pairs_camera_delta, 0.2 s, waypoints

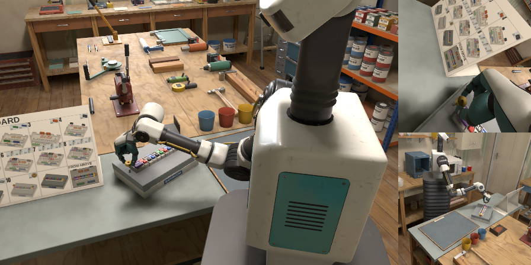R -249 102 1162, 1 85 53, -92 -20 33, 10, tips 15 29 124, 15 64 125, 7 44 63, -10 42 56, -22 42 51. Base. Camera 812, -1 -85 -53

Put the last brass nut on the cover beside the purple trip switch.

position x=-3 y=+3 z=+5 rotation rx=+0.6 ry=-0.3 rz=+0.0 grip=-10 thumb thumb_x=+1 thumb_y=+9 thumb_z=-2 index index_x=+1 index_y=-10 index_z=-3 middle middle_x=+0 middle_y=+0 middle_z=+0 ring ring_x=+0 ring_y=-1 ring_z=+0 little little_x=+1 little_y=-1 little_z=+0 | base forward=+0 left=+0 turn_left=+0.0
